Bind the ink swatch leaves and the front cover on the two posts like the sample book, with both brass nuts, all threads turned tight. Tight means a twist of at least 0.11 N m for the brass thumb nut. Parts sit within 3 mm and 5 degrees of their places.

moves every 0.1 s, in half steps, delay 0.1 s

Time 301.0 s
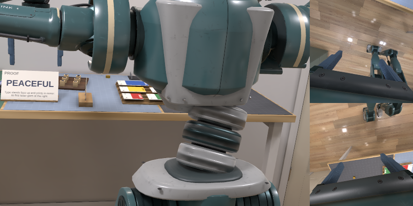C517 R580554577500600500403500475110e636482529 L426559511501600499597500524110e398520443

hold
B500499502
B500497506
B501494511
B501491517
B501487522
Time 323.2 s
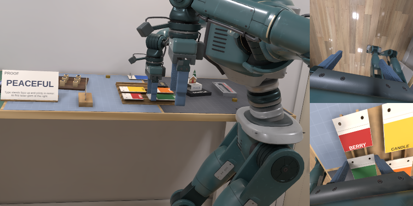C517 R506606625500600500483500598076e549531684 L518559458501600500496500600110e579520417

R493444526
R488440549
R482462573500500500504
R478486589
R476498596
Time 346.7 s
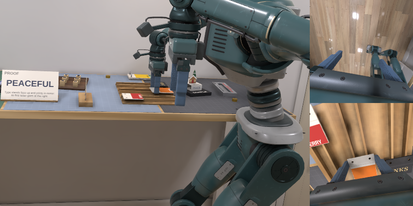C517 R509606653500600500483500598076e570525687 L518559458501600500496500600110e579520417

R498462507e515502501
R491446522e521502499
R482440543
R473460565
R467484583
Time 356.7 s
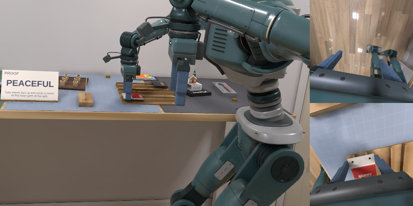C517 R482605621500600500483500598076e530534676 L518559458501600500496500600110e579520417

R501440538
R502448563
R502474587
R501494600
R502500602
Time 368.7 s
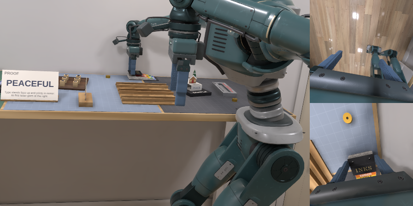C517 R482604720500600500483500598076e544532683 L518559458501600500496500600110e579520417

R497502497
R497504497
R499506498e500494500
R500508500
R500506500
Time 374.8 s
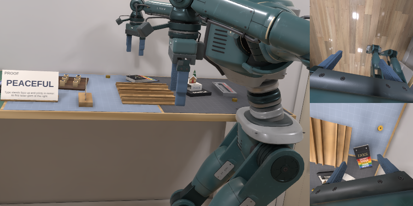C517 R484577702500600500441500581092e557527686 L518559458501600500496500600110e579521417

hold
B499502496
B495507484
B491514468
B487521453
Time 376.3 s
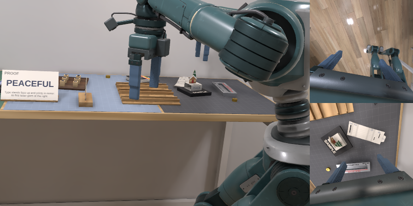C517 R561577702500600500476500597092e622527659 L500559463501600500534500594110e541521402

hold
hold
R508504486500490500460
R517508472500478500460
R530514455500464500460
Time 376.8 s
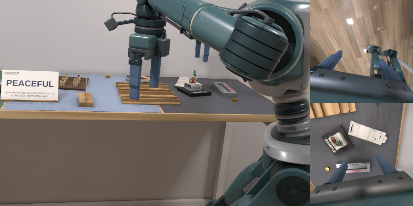C517 R563578699500600500468500595077e625527658 L500559463501600500534500594110e541521402

R538518441498452501465
R543520433498444501500
R544520430500442500500
R544520430500442500500
R543520431498444501500e558498466
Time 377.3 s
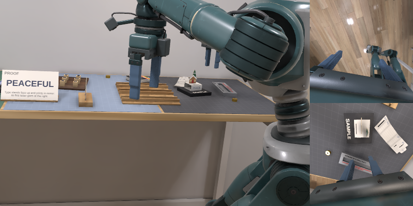C517 R575584681500600501425499567042e643524651 L500559463501600500534500594110e541521402

R544520430498444501500
R544522428498442501500
R544522428497442499500
R544526430500446500500
R544540430500454500500e542490457
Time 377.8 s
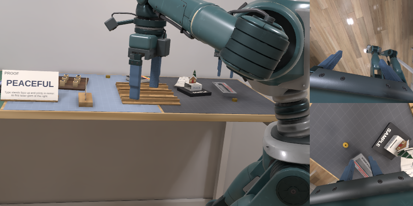C517 R587590662500600501402500518042e657522640 L500559463501600500534500594110e541520402

R543552433498466501500e536494459
R532550448498482501500e522494473
R520540467499492498500e512498487
R510522486e503498497 Le500498500
hold
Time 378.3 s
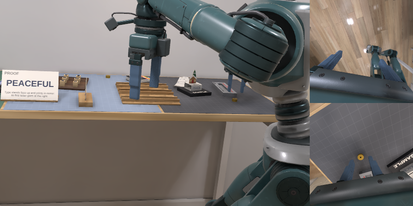C517 R595601650500600500400500501042e663521633 L500559463501600500534500594110e541521402

hold
hold
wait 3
R499500498
R500502500500500500494
R501512502
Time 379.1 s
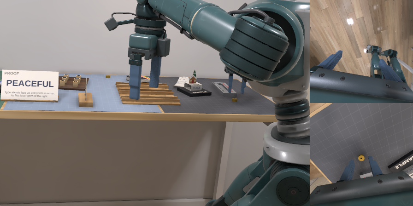C517 R595601650500600500400500501042e663521633 L500559463501600500534500594110e541521402

R501522504
R502528506
R502530506
R503526501
R500518500
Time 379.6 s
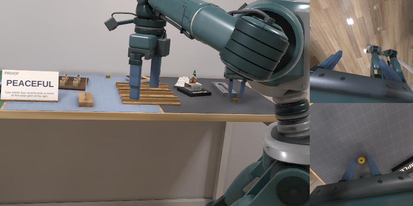C517 R595608651500600500400500501036e661521636 L500559463501600500534500594110e541521402

R501510502
hold
R500500500
R500498500498500501464
hold
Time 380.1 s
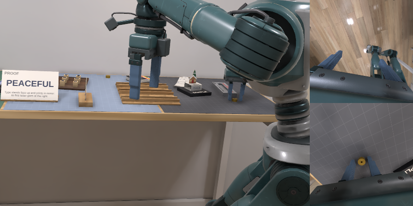C517 R595610651500600500400500501036e660521637 L500559463501600500534500594110e541521402

R500500500
hold
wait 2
R500498500
R500480500
R500456500e516502481
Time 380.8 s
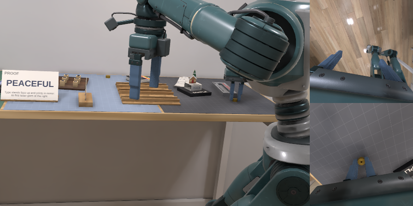C517 R595609651500600499400500501021e661521636 L500559463501600500534500594110e541521402

R500430500
R498410501
R500402500500500500500
R500404500e516498479
R500424500e510504488
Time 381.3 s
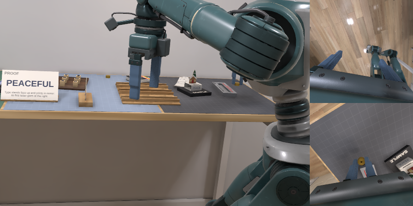C517 R595587651500600500400500501021e666519629 L500559463501600500534500594110e541521402

R500450500e503504497
R500474500
hold
hold
hold
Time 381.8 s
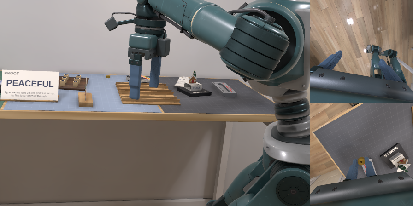C517 R595577651500600500400500501021e667520628 L500559463501600500534500594110e541520402

hold
B501500500
B507501500
B519503500
R496500501 B532505500
B543506500
B552507500
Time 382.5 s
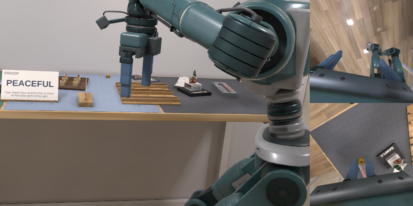C517 R585577653500600500400500501021e654520631 L491559465501600500534500594110e529520405

B558508500
B560509500
B559509499
R502500499 B556509499
B550508500
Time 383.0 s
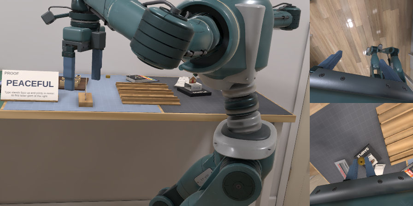C517 R554577659500600500400500501021e622520637 L458559472501600500534500594110e496520411

B541506500
B530504500
B517502500
hold
hold
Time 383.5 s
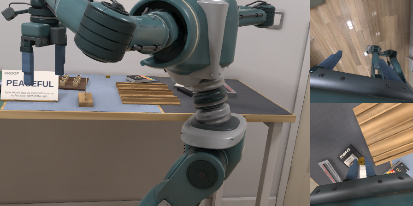C517 R536577663500600500400500501021e608520640 L441559475501600500534500594110e482520414

R490500508500492500500 B500500500
R472500521500484500500
R449502536500474500500
R438502545500464500500
R430502552500460500500
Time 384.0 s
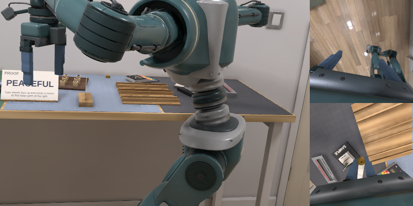C517 R529577668500600499401500486021e599520651 L441559475501600500534500594110e482520414

R425502556503458501500
R423502556503456501500
R422504555501456502500
R422502555501456502500
R425502556503456501500
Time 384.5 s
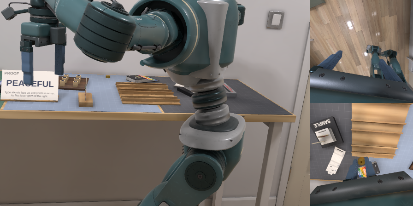C517 R507578683500600499415499447021e577524666 L441559475501600500534500594110e482520414

R425502556503458501500
R426506553502458499500
R438520545502464499500
R453538535503474501500
R474564522501486502500
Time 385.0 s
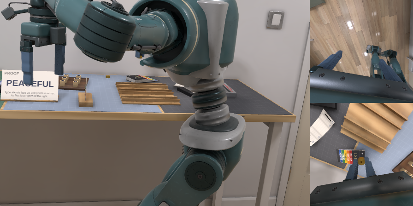C517 R488582697500600500440500420021e557529672 L441559475501600500534500594110e482520414

R491584510500494500500
R498574501
R502550499
R502524499
hold
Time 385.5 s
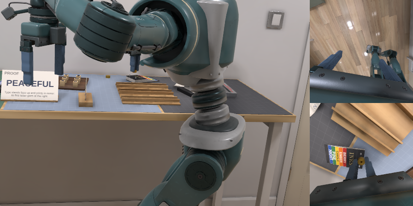C517 R486599699500600500444500417021e555532673 L441559475501600500534500594110e482520414

hold
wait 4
R502502499
R503504497
R504506494
R507508495
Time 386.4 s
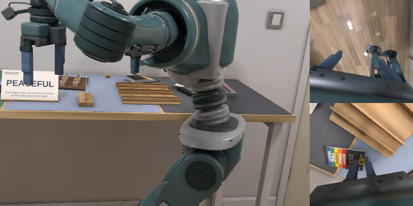C517 R486600698500600500444500417021e555532672 L441559475501600500534500594110e482520414

R507508495
R507506495
R505506496
R502508499
R500508500
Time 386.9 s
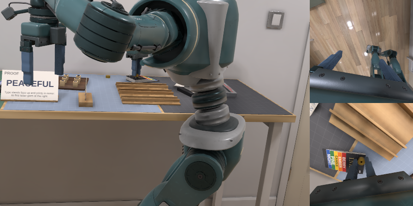C517 R488602697500600500444500417021e557532672 L441559475501600500534500594110e482520414

R500506500
R500506500
R498506501
R500506500
R500506500
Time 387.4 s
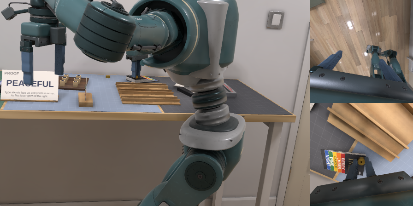C517 R488604697500600500444500417021e556532672 L441559475501600500534500594110e482520414

hold
hold
R500500500
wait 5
R500502500500548500500
R500504500500598500500
R501504502500614500500
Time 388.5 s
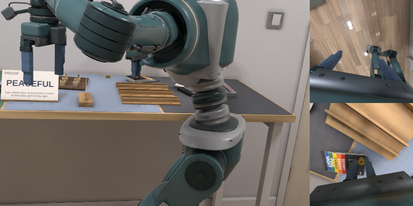C517 R488604697500600500425500434021e556532672 L441559475501600500534500594110e482520414

R501504502500610500500
R501504502502584499500
R501504502502554499500
R501504502500540500500
R501504502499538498500
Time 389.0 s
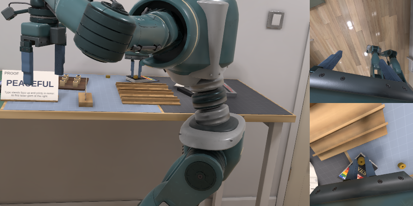C517 R488604697500600500400500506021e556533672 L441559475501600500534500594110e482520414

R501504502499538498500
R501504502500544500500
R501504502502570499500
R501504502501594497500
R501504502500580500500
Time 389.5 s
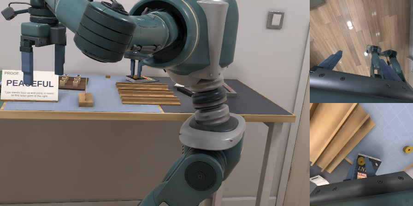C517 R488604697500600500416500555021e556533672 L441559475501600500534500594110e482520414

R501506502500554500500
R501504502499540498500
R503504501500538500500
R503506501500538500500
R503504501499544498500
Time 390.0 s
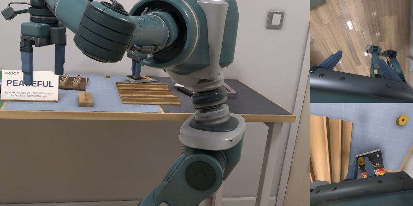C517 R487604697499600500452500588021e556533672 L441559475501600500534500594110e482520414

R503504501501572497500
R503506501501600497500
R503506501499612498500
R503506501499614498500e499492503
R503506501501614497500
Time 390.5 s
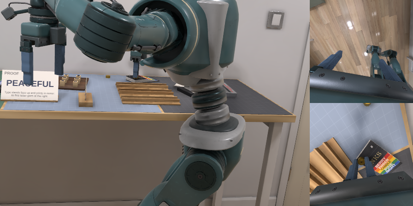C517 R488604697500600500532500595021e556532672 L441559475501600500534500594110e482520414

R503506501501610497500
R503506501499584498500
R502506499500556500500
R502506499502540499500
R502506499499538498500
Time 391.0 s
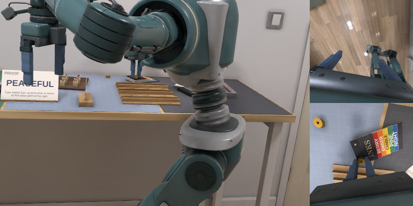C517 R488604697499600500590500544021e556532672 L441559475501600500534500594110e482521414

R502506499499538498500
R502506499499544498500
R502506499499570498500
R502506499499598498500
R502506499499612498500
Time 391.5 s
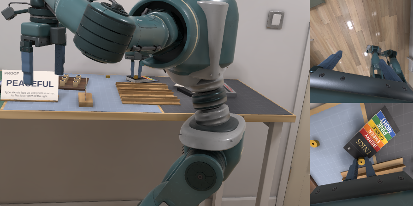C517 R488604697500600500600501493021e556533672 L441559475501600500534500594110e482521414

R502506499499616498500
R502506499499616498500
R502506499499616498500
R502506499499616498500
R500506500499606498500
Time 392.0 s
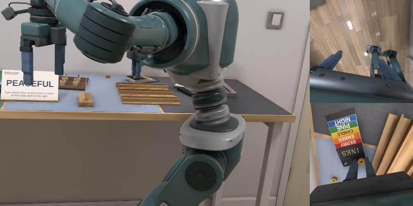C517 R488604697499600501540501408021e557533672 L441559475501600500534500594110e482521414

R500506500499566498500
R500506500499524498510
R500506500499504498509
hold
hold
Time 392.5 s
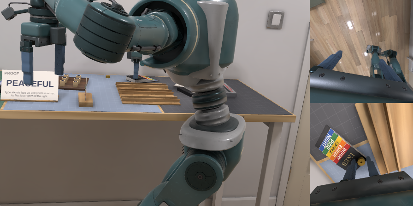C517 R488605697501600500500500400030e556533672 L441559475501600500534500594110e482521414

R499500498500492500500
R500500500498452501500
R500500500498408501500
R500498500501388502500
R500498500501384502500
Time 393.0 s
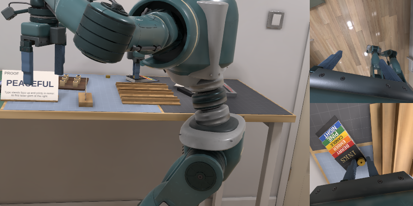C517 R488604697500600500545500411030e556533672 L441559475501600500534500594110e482521414

R500500500500384500500
R500500500500384500500e498496501
R500500500500386500500
R500500500498386501500
R500500500498386501500
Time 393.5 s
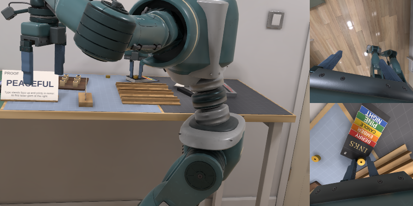C517 R488604697500600500600500500030e556533672 L441559475501600500534500594110e482520414

R500498500500386500500
R500500500500386500500
R500500500500384500500
R500500500498384501500
R500500500498386501500
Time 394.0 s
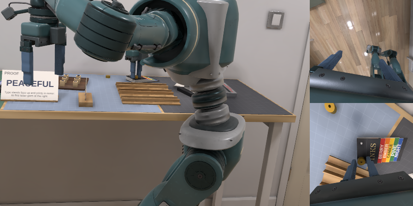C517 R488604697501600500546499589030e556533672 L441559475501600500534500594110e482520414

R500500500501386502500
R500500500501386502500e501494502
R500498500500386500500
R500498500498384501500
R502500499498384501500
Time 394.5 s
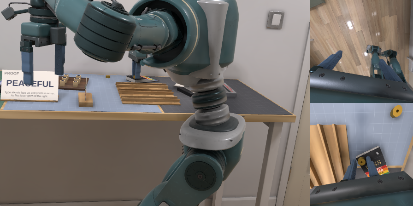C517 R488604697500600500442500582030e556533672 L441559475501600500534500594110e482520414

R501500502500386500500
R500500500500386500500
R500500500500386500500
R500500500500384500500
R500500500500386500500
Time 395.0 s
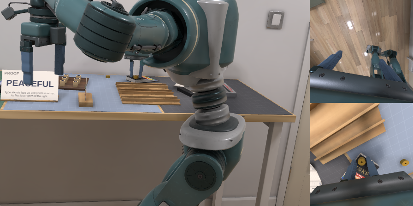C517 R488604697500600500401500486030e556533672 L441559475501600500534500594110e482520414

R500500500498386501500
R500500500498392501470
R500500500500434500500
hold
R500500500500496500500
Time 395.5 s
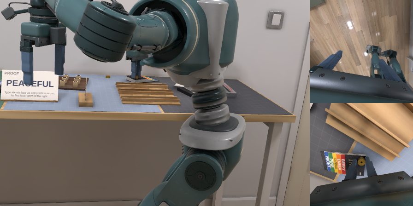C517 R488604697500600500444500417021e556533672 L441559475501600500534500594110e482520414

hold
hold
R498502501500550500500e498496501
R498502501502598499500
R498502501502614499500
